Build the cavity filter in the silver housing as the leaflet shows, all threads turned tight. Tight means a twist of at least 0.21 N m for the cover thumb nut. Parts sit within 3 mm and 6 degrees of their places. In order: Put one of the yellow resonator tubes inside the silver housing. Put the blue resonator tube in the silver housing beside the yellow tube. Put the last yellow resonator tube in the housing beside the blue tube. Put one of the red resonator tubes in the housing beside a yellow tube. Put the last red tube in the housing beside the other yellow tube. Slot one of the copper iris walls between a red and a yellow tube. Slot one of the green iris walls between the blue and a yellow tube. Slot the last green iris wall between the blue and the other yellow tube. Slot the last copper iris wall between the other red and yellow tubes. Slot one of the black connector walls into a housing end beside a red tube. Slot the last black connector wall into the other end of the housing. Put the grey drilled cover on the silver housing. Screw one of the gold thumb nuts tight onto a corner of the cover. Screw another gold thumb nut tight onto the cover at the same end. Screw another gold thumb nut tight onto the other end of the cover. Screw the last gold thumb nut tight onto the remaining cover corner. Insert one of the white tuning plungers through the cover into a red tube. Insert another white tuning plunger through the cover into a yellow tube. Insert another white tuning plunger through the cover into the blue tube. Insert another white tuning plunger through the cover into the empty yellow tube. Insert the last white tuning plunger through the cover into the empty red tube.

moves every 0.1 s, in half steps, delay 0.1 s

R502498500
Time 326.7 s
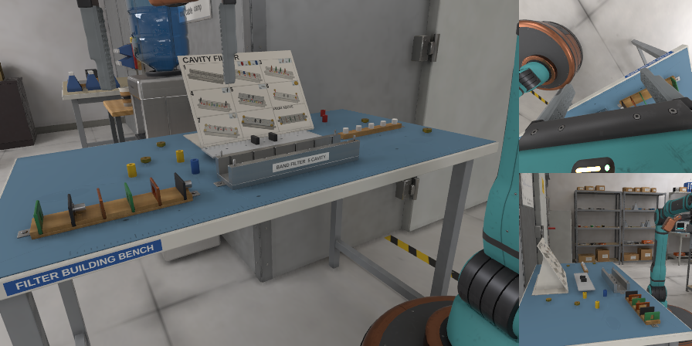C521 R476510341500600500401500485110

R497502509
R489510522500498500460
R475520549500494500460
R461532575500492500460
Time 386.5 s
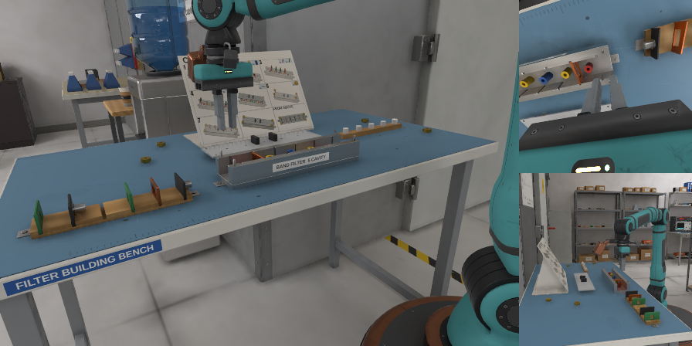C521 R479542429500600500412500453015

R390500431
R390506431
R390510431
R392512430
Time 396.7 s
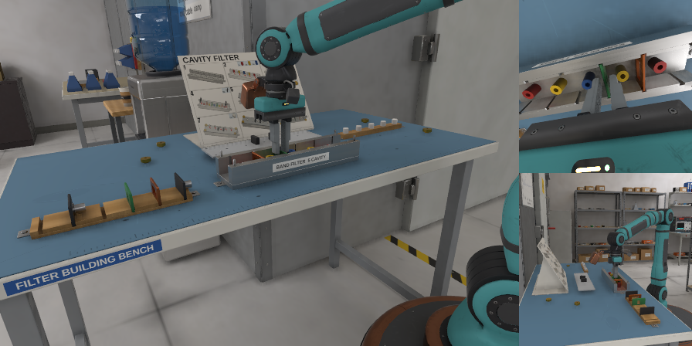C521 R510561447500600500412500453015

R446404464
R421424448
R403450439
R394474432
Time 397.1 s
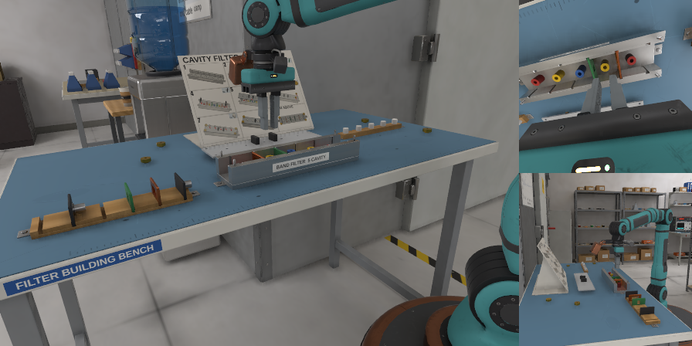C521 R502545442499600500412500453015

R389492429
R389504429
R389514429
R390520431
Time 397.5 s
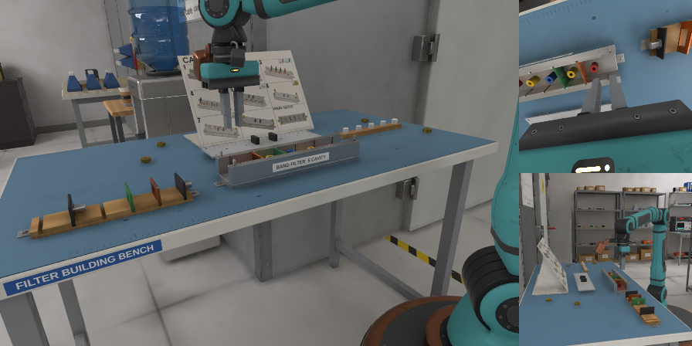C521 R482542430500600501412500453015

R390522431
R392522430
R392522430
R394524430
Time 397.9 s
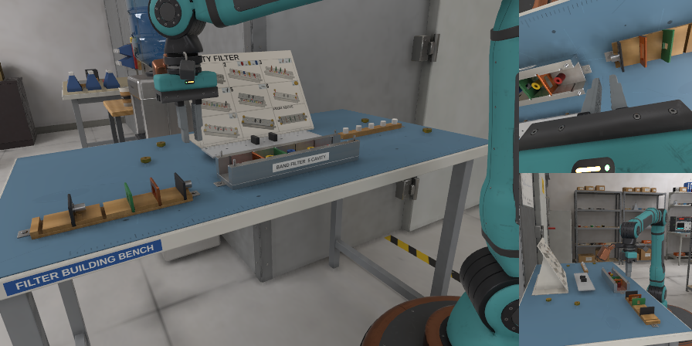C521 R462546417500600501412500453015

R396524434
R405526438
R423528450
R445530462
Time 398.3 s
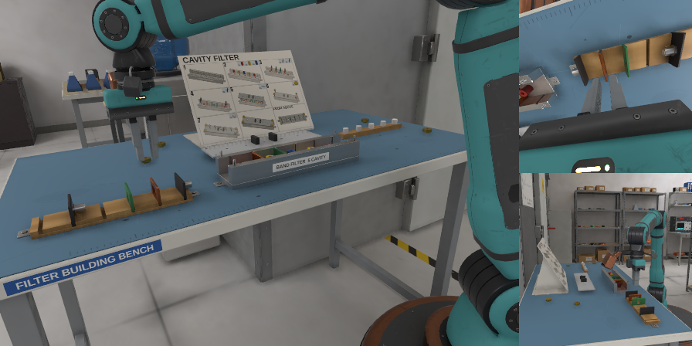C521 R443551405500600500412500453015

R470528478
R488524490
hold
hold
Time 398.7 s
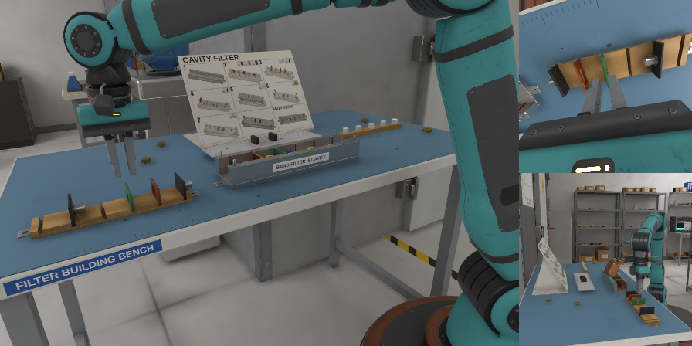C521 R435557401500600500412500453015

R502498500
hold
hold
R502510498
R502522500
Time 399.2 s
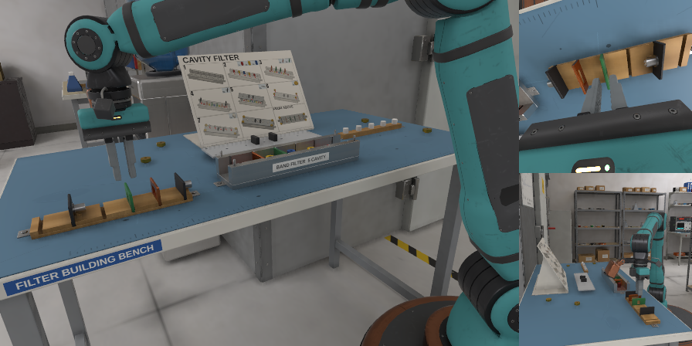C521 R435557401500600500412500453015

R502532500
R502534500
R502528498
R502520498
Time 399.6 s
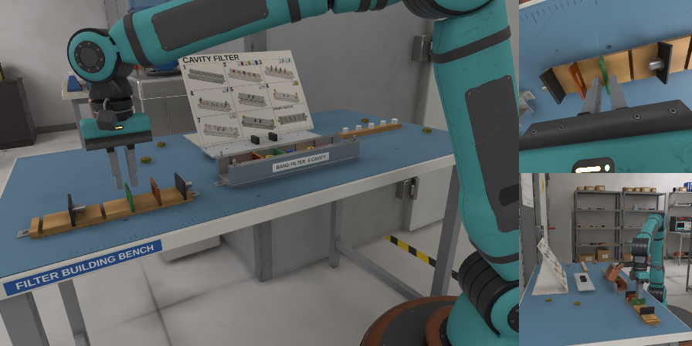C521 R435563401500600500412500453015

R502508498
hold
hold
R502498500500500500485
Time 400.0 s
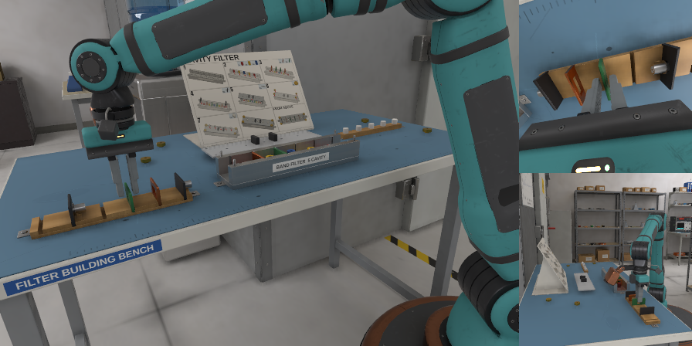C521 R435566401500600500412500453015

hold
hold
hold
R502488498
R502472498
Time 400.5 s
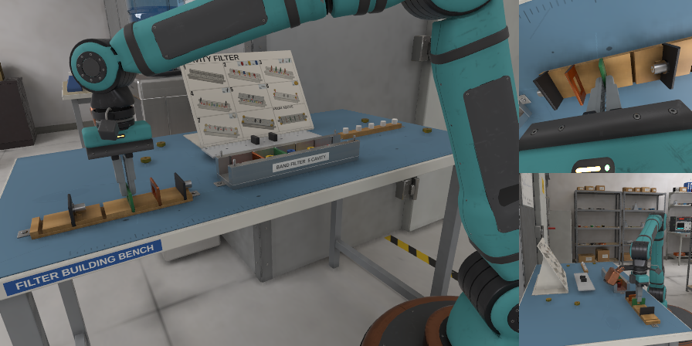C521 R435566401500600500412500453004

R508444501
R520416509
R544410523
R574428543
